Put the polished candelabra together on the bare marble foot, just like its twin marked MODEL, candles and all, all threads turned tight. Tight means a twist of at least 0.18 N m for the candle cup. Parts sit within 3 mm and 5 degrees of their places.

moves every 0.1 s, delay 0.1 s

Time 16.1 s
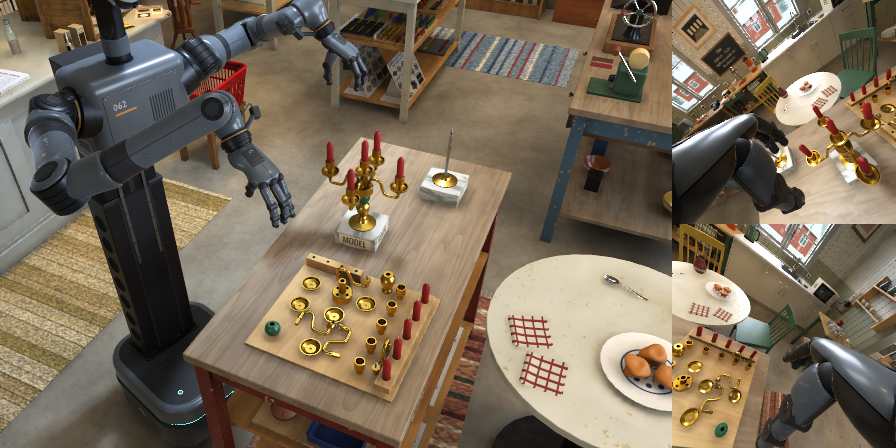C540 R464697506499600500573500432096t517487622i529606623m506607625r482607621e366674492 L507690642500600499404500529064t517493623i527412625m506413625r487459567e434685712

L503483518501490500500t500499500i500501500m500501500r500501500
L502489511t500502500
L501495505500499501500r500500501
L500499501
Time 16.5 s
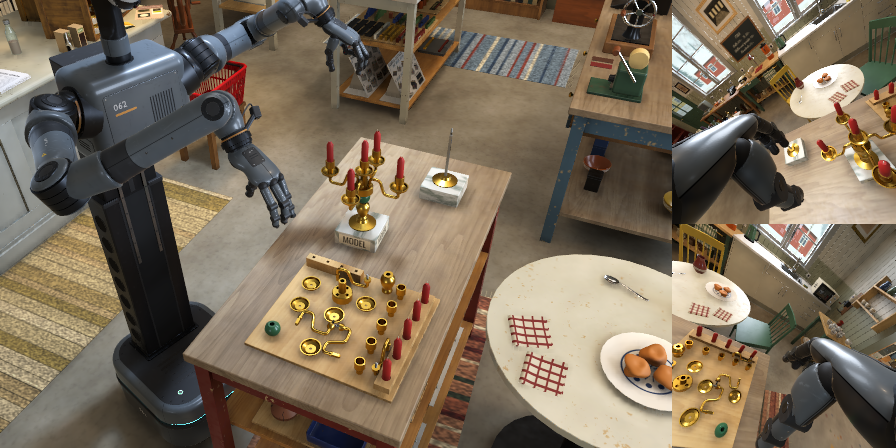C540 R465697506499600500573500432096t517487622i529606623m506607625r482607621e366674492 L508683648500600500401500517060t517491623i527414625m506414625r487460566e434684712

hold
hold
B500500498
B501500493
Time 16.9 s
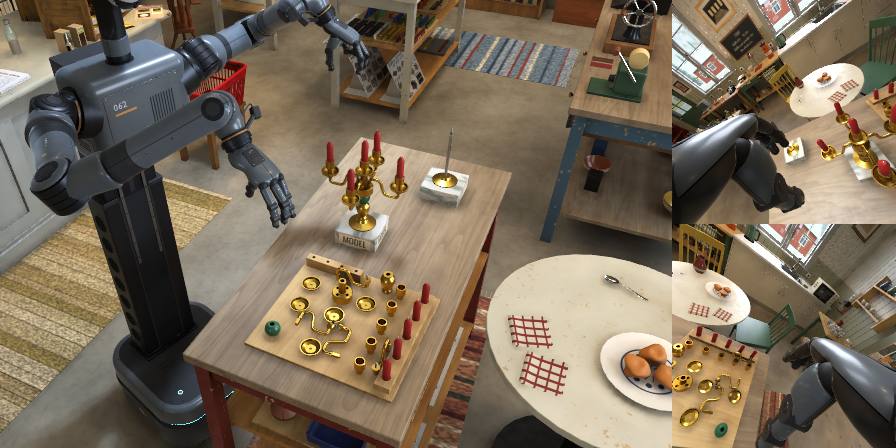C540 R465697506499600500573500432096t517487622i529606623m506607625r482607621e366674492 L508683648499600500401499517061t517492623i527414625m506414625r487460567e434684712

B503500485
R500500499 B504500477
B505500471
R499500497 L500499497 B506500465
